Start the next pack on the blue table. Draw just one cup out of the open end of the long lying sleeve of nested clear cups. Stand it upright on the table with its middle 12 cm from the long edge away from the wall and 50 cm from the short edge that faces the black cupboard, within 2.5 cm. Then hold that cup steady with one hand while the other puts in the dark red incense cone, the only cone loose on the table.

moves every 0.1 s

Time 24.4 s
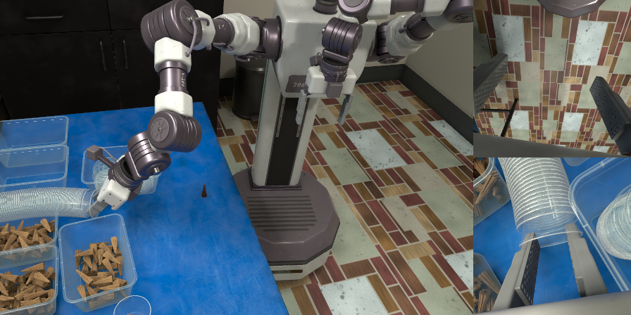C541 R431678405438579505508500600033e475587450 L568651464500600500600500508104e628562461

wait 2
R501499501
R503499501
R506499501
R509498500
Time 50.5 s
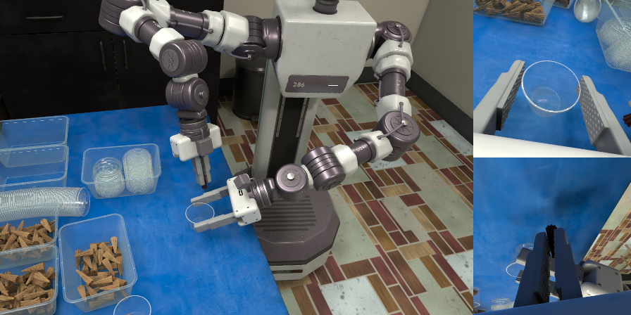C541 R496675422520594473580500560008e443593486 L489674399408535484483500599064e609642444

R500491499500496500500 L502499501
R500483496500492500500
R500474492500487500500 L503499501
R501473489500484500500
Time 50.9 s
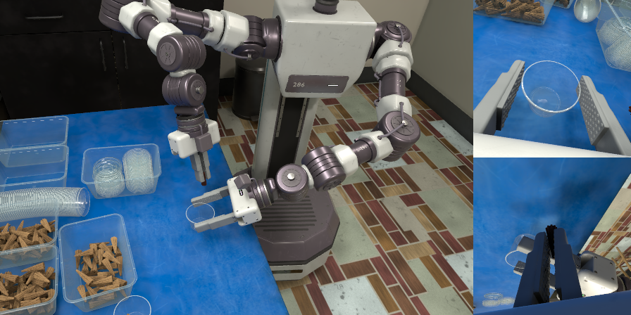C541 R496669420523594475574500567008e443590486 L489674399408535484483500599064e609643444

R501479485500481500500
R501490482500481500500
R501498480500481500500
R501500480500481500500
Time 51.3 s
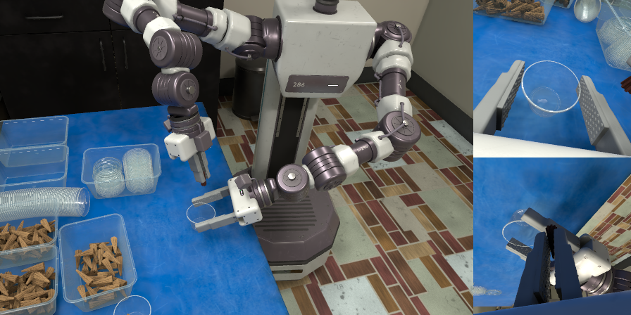C541 R496664413529594482554499584008e448585481 L489674399408535484483500599064e609643444

R501500480499481500500
R501499481499481500500
R500499481499481500500
R500500481499481501500
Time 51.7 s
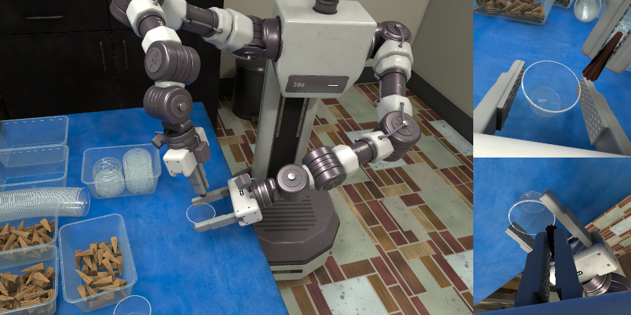C541 R496664405533594490530500595008e456582472 L489674399408535484483500599064e609643444

R501505485500481501500
R501511489500482500500
R501514495500486500500
R500514500499491500500
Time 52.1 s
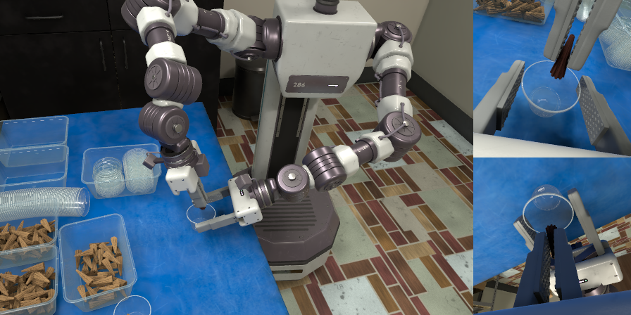C541 R496668399534594499506499600008e464581463 L489674399408535484483500599064e609643444

R500509502499496500500
L501499502
hold
hold
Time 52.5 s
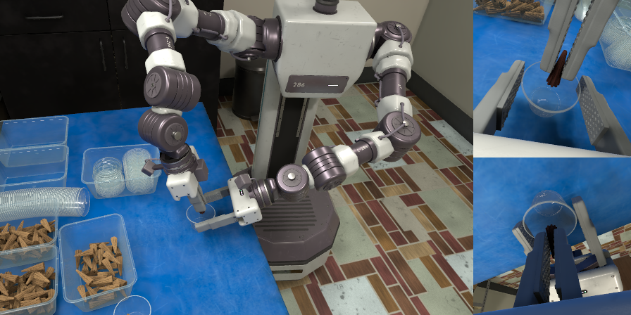C541 R496671400534594499502500600008e463583462 L489674399408535484483500599064e609643444

hold
hold
R501506501e500507495
R501513501e499512493
R501518501e499514492
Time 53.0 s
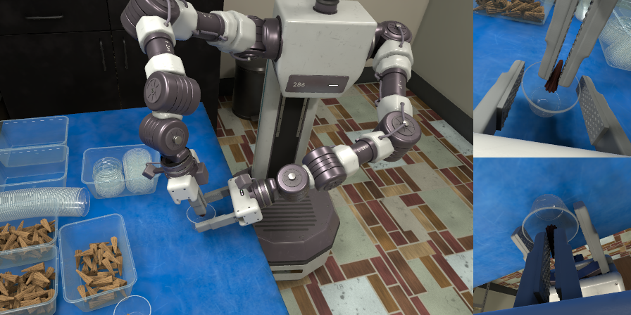C541 R496674400534594499502500600008e463584462 L489674399408535484483500599064e610643444

R501518501
R502514501
R501511501
R501508501
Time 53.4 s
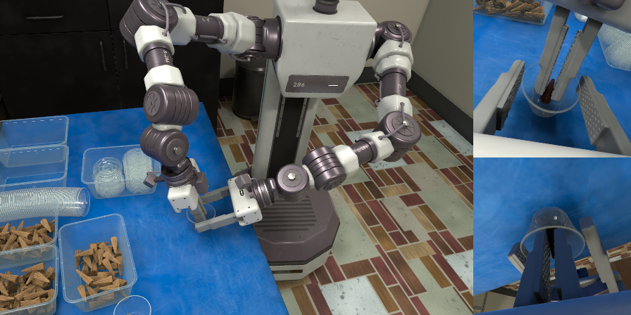C541 R496680399534594499502500600008e462588460 L489674399408535484483500599064e610643444

R501507501
hold
R501500501500500500507
hold
